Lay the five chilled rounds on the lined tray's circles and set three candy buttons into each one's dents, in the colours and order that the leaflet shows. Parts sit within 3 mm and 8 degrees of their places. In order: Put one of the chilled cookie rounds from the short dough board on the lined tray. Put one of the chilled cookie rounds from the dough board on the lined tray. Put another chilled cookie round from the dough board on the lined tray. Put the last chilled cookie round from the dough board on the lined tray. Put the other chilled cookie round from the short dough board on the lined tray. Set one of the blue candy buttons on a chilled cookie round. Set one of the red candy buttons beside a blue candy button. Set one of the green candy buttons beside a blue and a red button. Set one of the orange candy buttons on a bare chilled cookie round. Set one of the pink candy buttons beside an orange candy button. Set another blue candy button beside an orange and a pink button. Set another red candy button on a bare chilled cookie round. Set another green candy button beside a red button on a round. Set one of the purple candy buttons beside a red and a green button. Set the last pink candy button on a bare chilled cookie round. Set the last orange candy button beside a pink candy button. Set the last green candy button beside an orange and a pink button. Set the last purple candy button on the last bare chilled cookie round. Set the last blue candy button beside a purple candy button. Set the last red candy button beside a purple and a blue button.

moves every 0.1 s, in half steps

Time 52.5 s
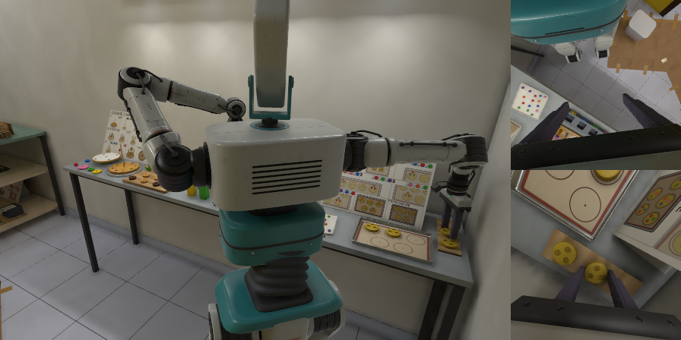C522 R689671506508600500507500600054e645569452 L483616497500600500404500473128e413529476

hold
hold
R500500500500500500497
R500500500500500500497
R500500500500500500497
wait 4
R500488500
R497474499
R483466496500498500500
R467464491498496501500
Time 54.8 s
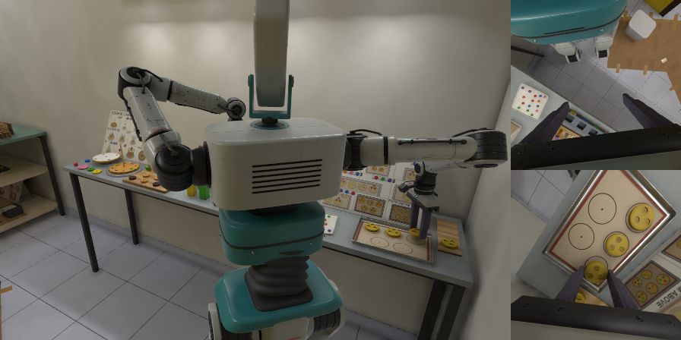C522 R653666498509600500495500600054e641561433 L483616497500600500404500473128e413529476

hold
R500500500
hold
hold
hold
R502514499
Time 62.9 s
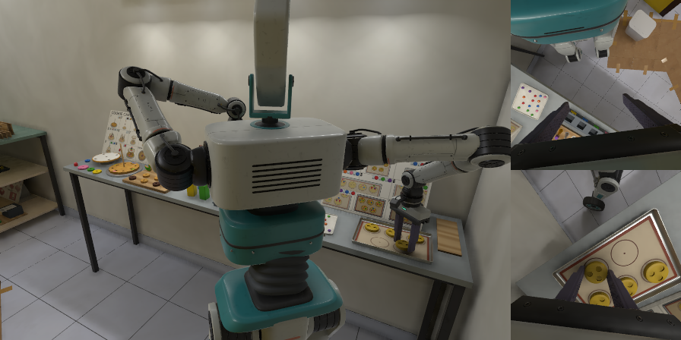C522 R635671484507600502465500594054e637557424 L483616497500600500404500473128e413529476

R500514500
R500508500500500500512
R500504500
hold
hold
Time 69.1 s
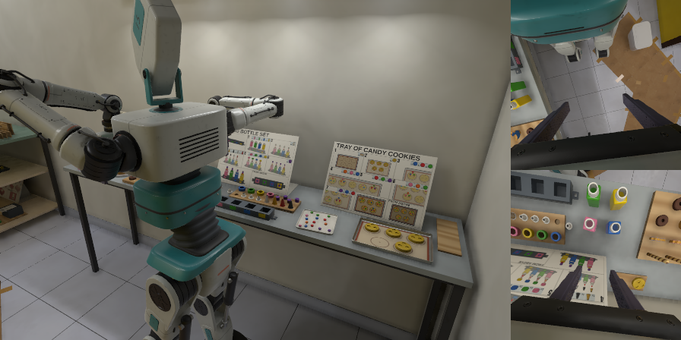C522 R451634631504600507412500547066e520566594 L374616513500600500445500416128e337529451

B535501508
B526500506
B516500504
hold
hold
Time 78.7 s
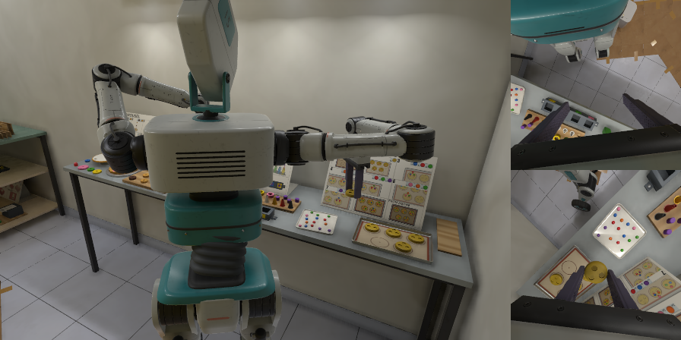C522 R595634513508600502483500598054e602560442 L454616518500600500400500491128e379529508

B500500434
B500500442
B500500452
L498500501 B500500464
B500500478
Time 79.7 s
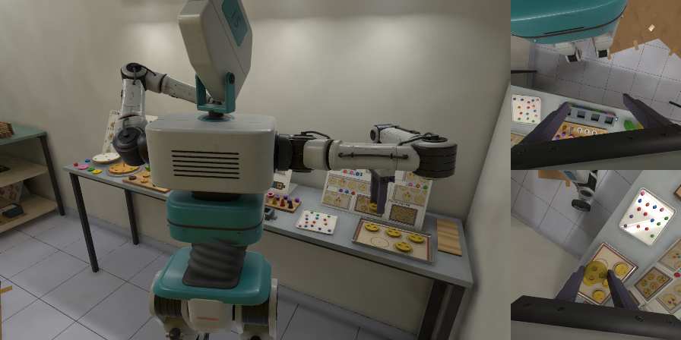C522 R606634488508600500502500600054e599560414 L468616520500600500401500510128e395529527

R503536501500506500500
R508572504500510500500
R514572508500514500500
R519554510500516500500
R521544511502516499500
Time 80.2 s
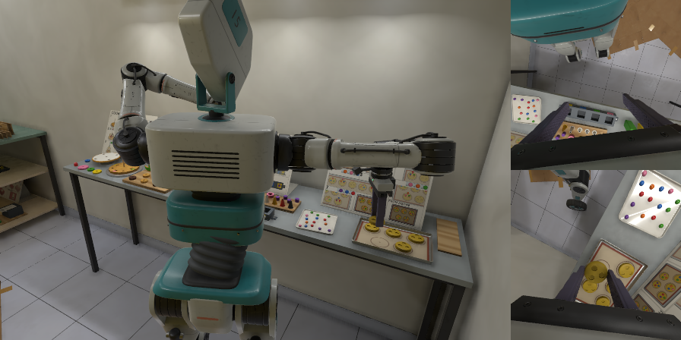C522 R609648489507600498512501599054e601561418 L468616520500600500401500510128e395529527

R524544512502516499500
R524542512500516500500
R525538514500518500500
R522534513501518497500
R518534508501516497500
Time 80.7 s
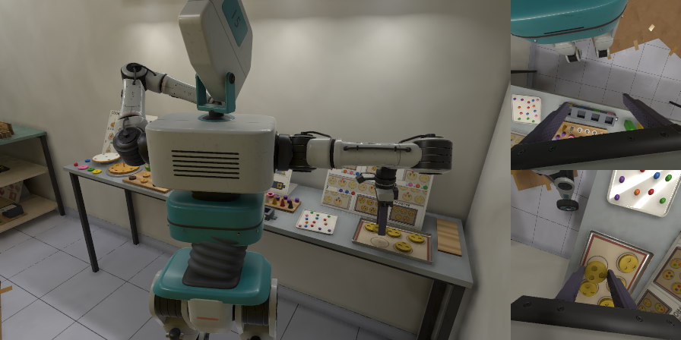C522 R615659493508600498528500596054e605563426 L468616520500600500401500510128e395529527

R511536507500510500500
R506532504500506500500
R503520501
hold
hold
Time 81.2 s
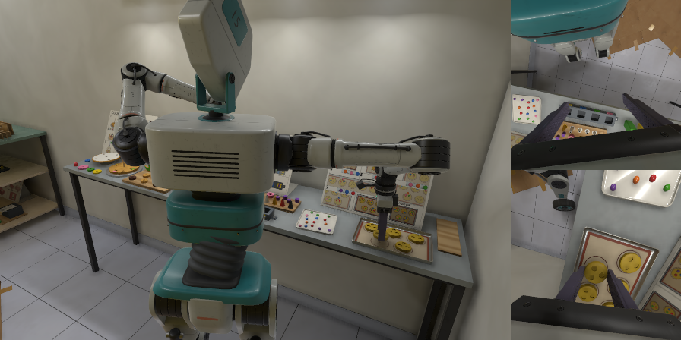C522 R617666494508600497533500594054e606564429 L468616520500600500401500510128e395529527

hold
hold
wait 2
R500514500
R500528500
R500528500
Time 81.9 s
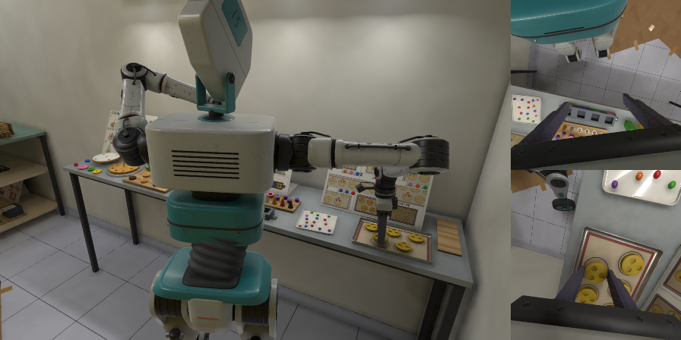C522 R617670494508600497533500594054e606565431 L468616520500600500401500510128e395529527

R500520500
R499514498
R499508498500500500512
R500504500
hold
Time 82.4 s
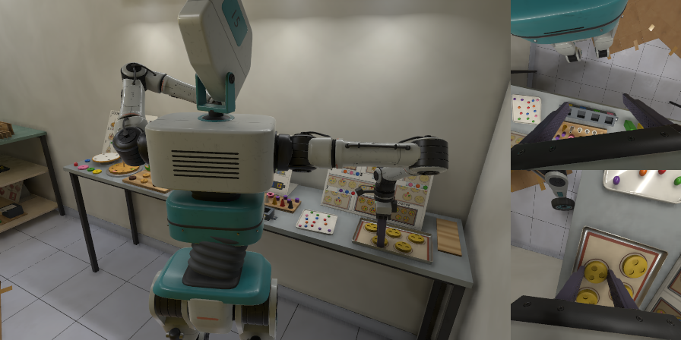C522 R617672493508600497533500594054e607565432 L468616520500600500401500510128e395529527

hold
hold
hold
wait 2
R500486500
R499470503501500502460e496502484
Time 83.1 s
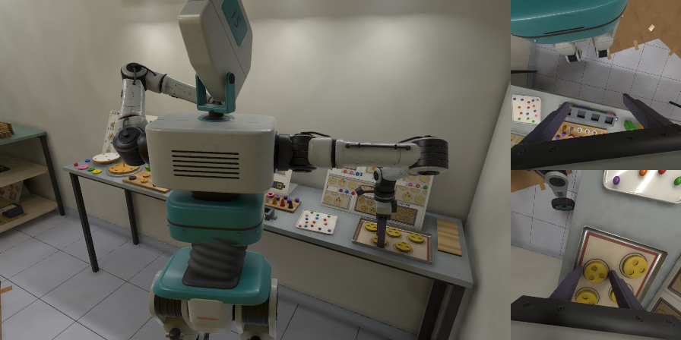C522 R617671494508600497533500594066e607565432 L468616520500600500401500510128e395529527

R488460509501492502460
R475460518501482502460
R457464533501476502460
R443472547501472502500
R431482556499472503500
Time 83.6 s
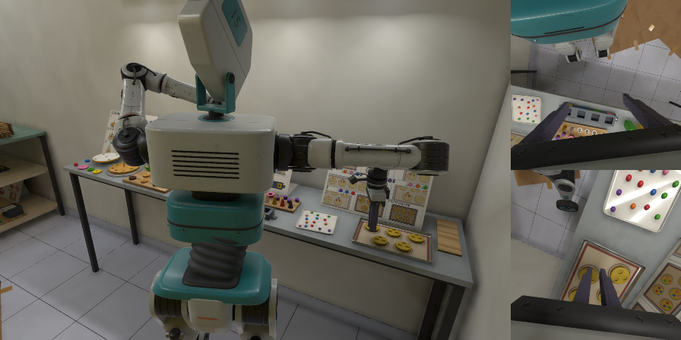C522 R608661501506600499517499599018e607566432 L468616520500600500401500510128e395529527

R424488560500472504500
R421494562500470504500
R421498562501470504500
R422500561501472502500
R422502561499472503500
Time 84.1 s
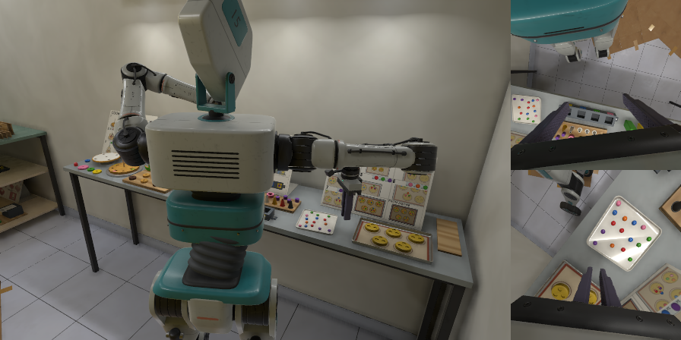C522 R587660517504600500489500599018e609573449 L468616520500600500401500510128e395529527

R421506562500470504500
R424510558500470504500
R432516551501470504500
R441522543501472502500e485516563
R462524529501480502500
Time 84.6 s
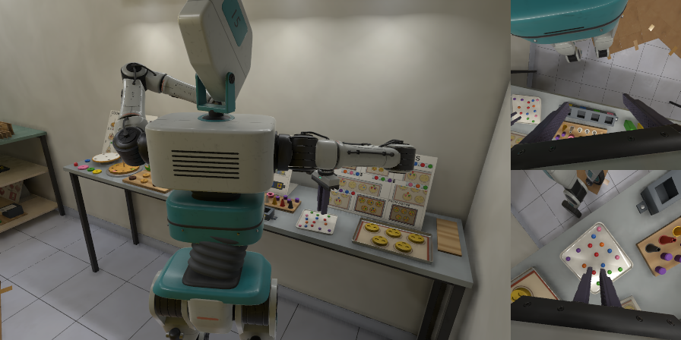C522 R569663531501600500464500593018e606580470 L468616520500600500401500510128e395529527

R479520518501488502500
R490512508
R496504501
hold
hold
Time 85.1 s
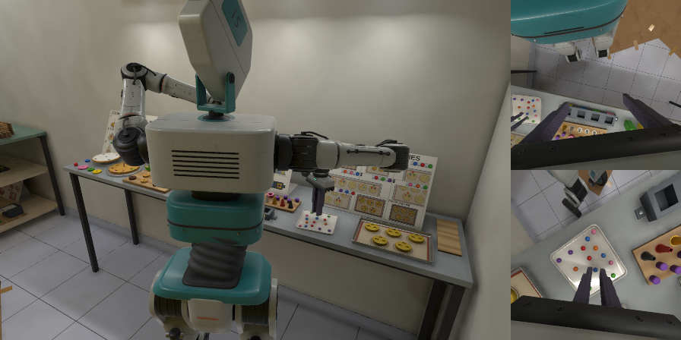C522 R565666534500600500457500590018e605581473 L468616520500600500401500510128e395529527

hold
R500514500
R500526500
R500524500
R500518500
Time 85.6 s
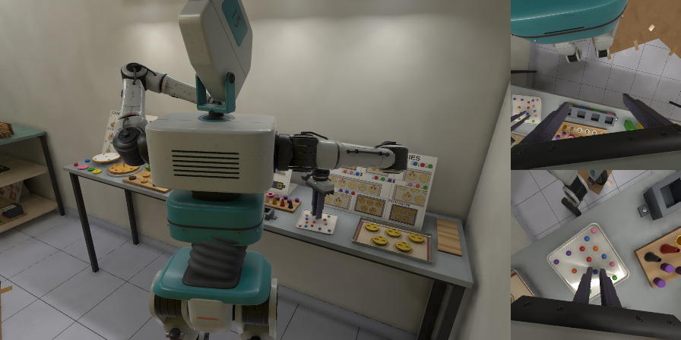C522 R565671534500600500457500591018e605582474 L468616520500600500401500510128e395529527

R499512498
R500508500
hold
hold
R500500500500500500492
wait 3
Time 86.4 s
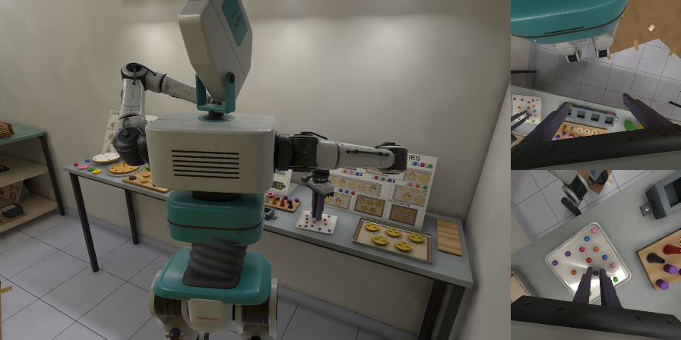C522 R565672534500600500457500590018e604583474 L468616520500600500401500510128e395529527

hold
R500500500500500500497
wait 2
R500490500
R502480499
R513466495500506500500
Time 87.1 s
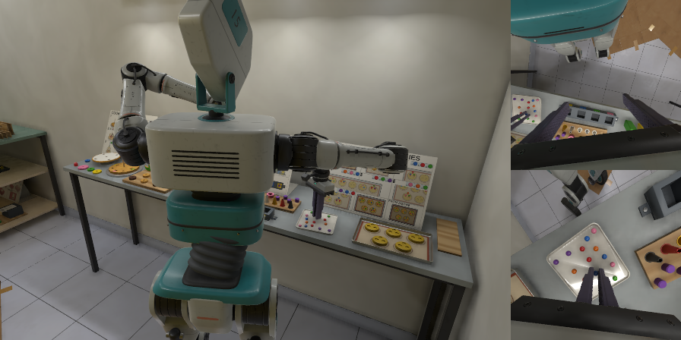C522 R565670534500600500457500591011e605582474 L468616520500600500401500510128e395529527

R527456488500514500500
R547458483500520500500
R564468476498522501500
R577480471498522501500
R584488469500522500500
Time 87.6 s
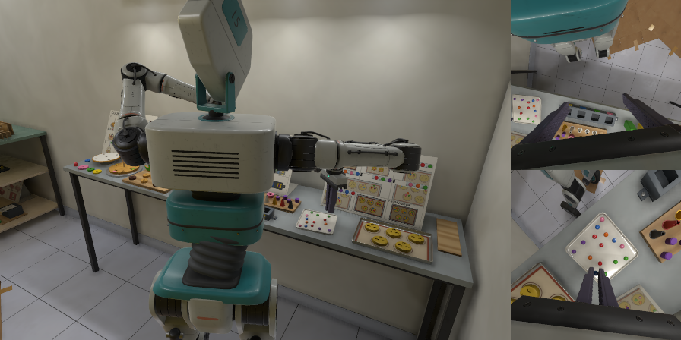C522 R579661529500600500474500597011e608577462 L468616520500600500401500510128e395529527

R588494467500522500500
R588498467500522500500
R588502467499524498500
R586506468499524498500
R577508471500522500500
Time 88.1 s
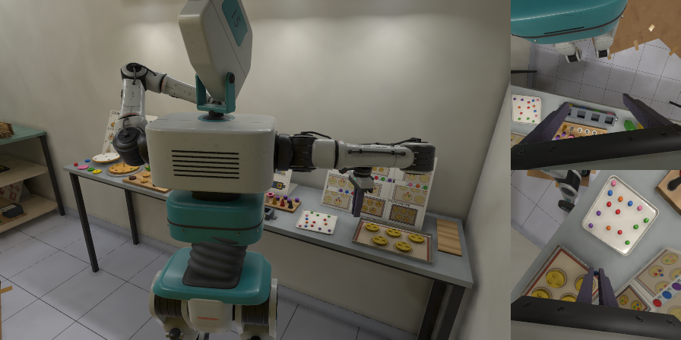C522 R603660520500600500496500600011e609572448 L468616520500600500401500510128e395529527

R564510476500520500500
R542510482497516499500
R524508491499510498500
R509504497
hold
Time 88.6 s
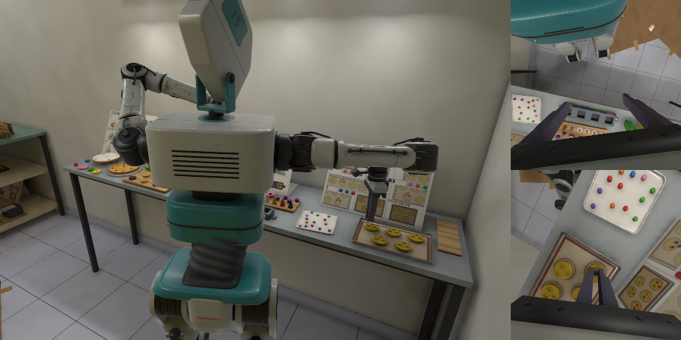C522 R613662516500600500508500600011e609571445 L468616520500600500401500510128e395529527

R500500500
hold
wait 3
R498516501
R498532501
R500532500
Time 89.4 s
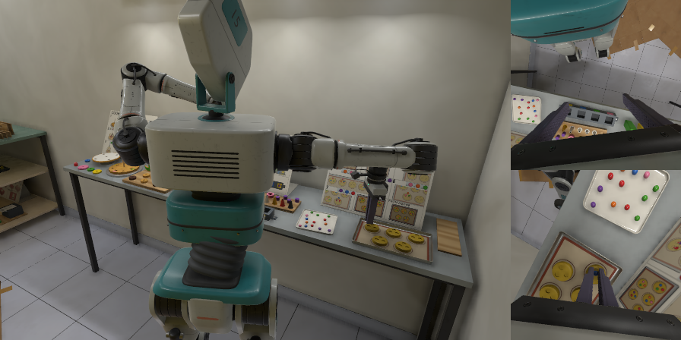C522 R613666516500600500508500600011e609572446 L468616520500600500401500510128e395529527

R500524500
R500516500
R500510500
hold
R501502502
hold
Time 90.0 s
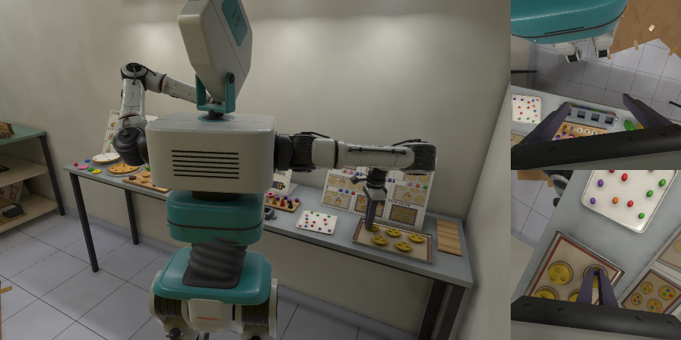C522 R613670516500600500508500600011e609573447 L468616520500600500401500510128e395529527

hold
R500500500
R500498500500500500507
hold
hold
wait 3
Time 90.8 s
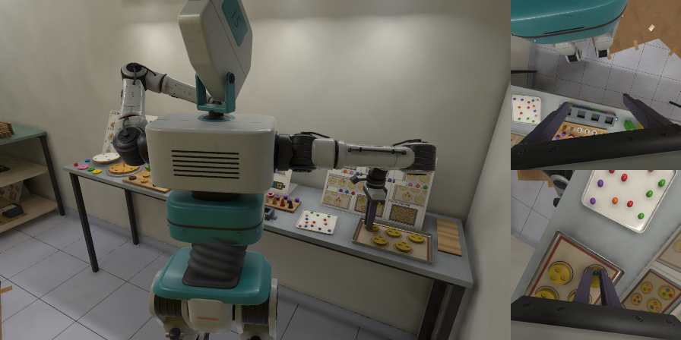C522 R613669516500600500508500600018e609573447 L468616520500600500401500510128e395529527

hold
hold
R500492500
R498482501
R487472505
R472468510
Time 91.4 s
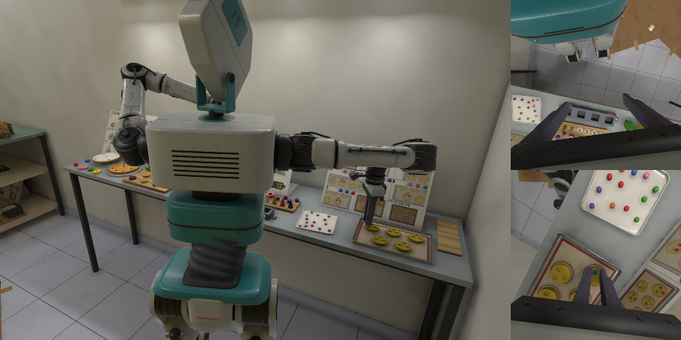C522 R611665517500600500508500600018e609572447 L468616520500600500401500510128e395529527

R454470519
R437476526
R422484531
R415490534
R410500534
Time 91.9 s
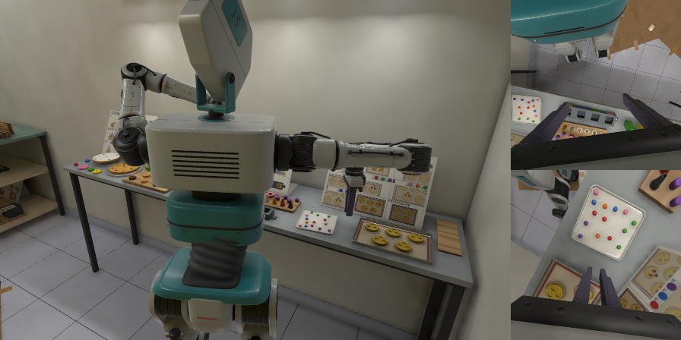C522 R592660525500600500508500600018e609574453 L468616520500600500401500510128e395529527

R413510535e497514555
R423520529
R438522528
R454524515501500502500
R476520509
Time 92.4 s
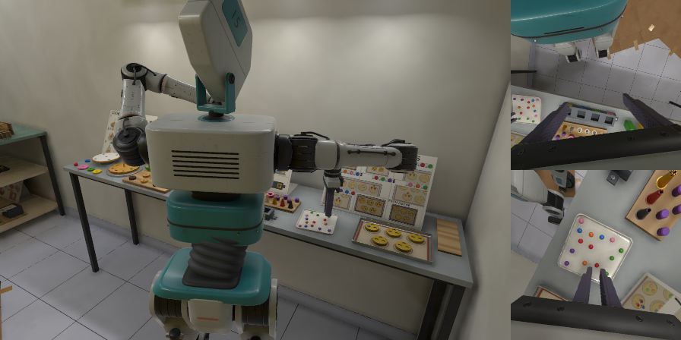C522 R575665531500600500508500600018e607579466 L468616520500600500401500510128e395529527

R489512504
R496504501
hold
hold
hold
R501512502
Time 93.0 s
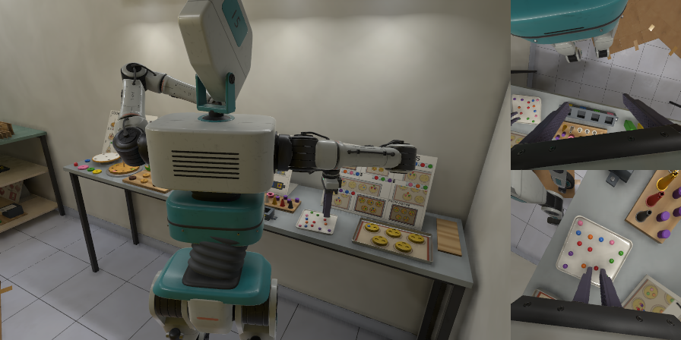C522 R574666531500600500508500600018e607579467 L468616520500600500401500510128e395529527

R501522502
R500524500
R500518500
R500512500
R500508500
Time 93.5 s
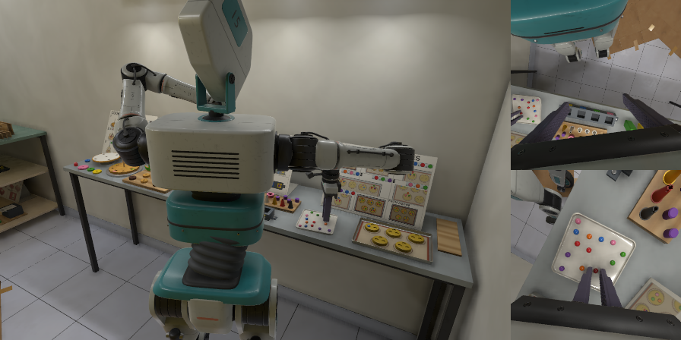C522 R574671532500600500508500600018e606581468 L468616520500600500401500510128e395529527

hold
hold
R499500498500500500491
hold
R500500500
hold
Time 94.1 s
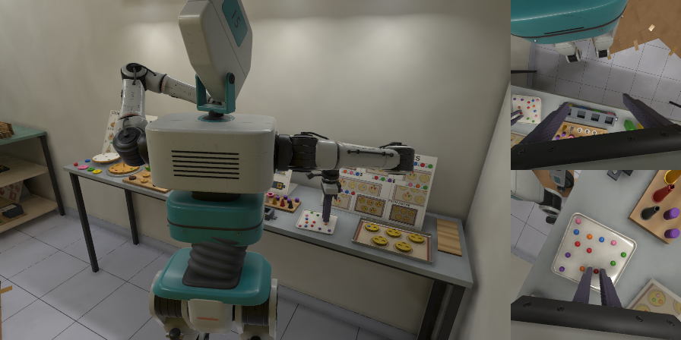C522 R574672532500600500508500600017e606581468 L468616520500600500401500510128e395529527

hold
hold
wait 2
R500490500
R502480499
R516466496
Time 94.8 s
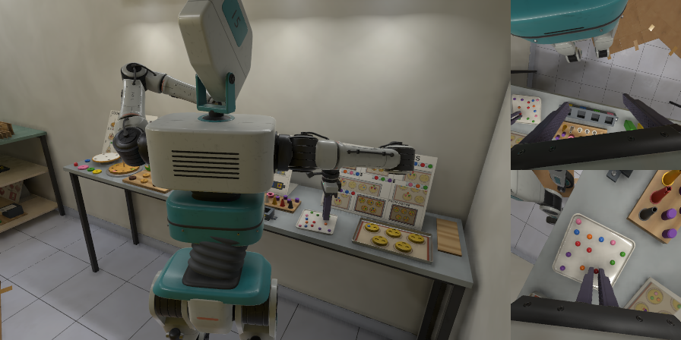C522 R574670532500600500508500600011e607581468 L468616520500600500401500510128e395529527

R533458492
R556460485
R575470478
R591480475
R600488471
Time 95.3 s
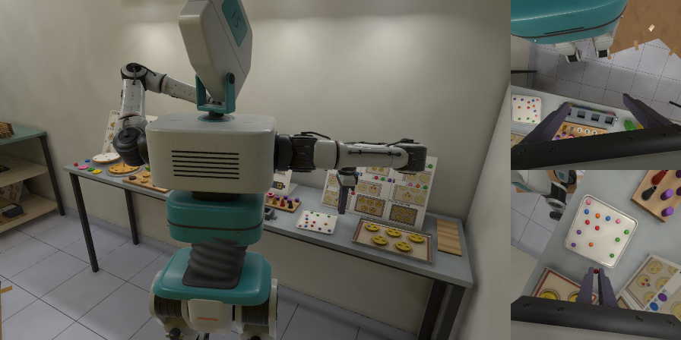C522 R591661527500600500508500600011e609575456 L468616520500600500401500510128e395529527

R603496472
R601502473
R591508475
R575510478
R550510486
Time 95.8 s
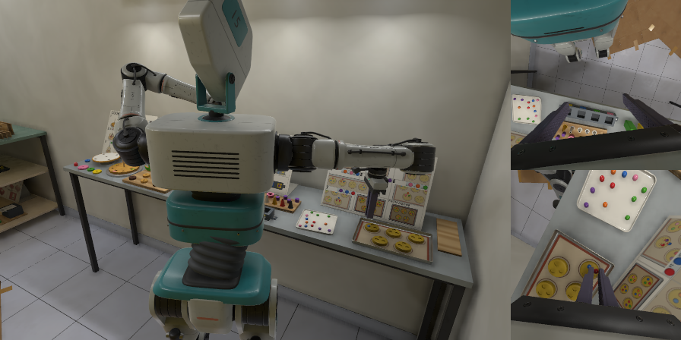C522 R616661520499600500508500600011e609573448 L468616520500600500401500510128e395529527

R529508491
R514504497
hold
hold
R498500501
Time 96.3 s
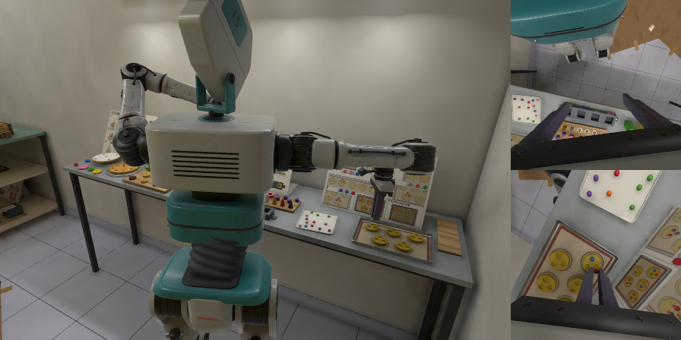C522 R620662519500600500508500600011e609573448 L468616520500600500401500510128e395529527

hold
hold
hold
R498514501
R496528501
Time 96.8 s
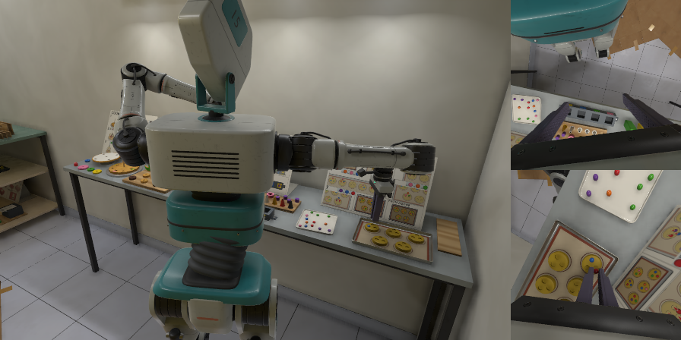C522 R620664519500600500508500600011e609573449 L468616520500600500401500510128e395529527

R498530501
R500524500
R500516500
R500510500500500500507
hold
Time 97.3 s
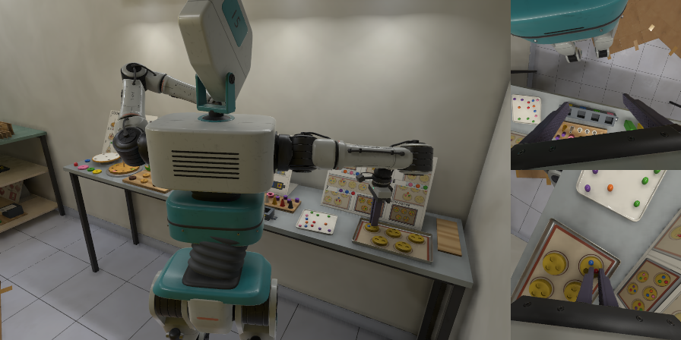C522 R619669519500600500508500600011e609574450 L468616520500600500401500510128e395529527

hold
R500500500
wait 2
R500492500
R498482501
R487472505500504500500
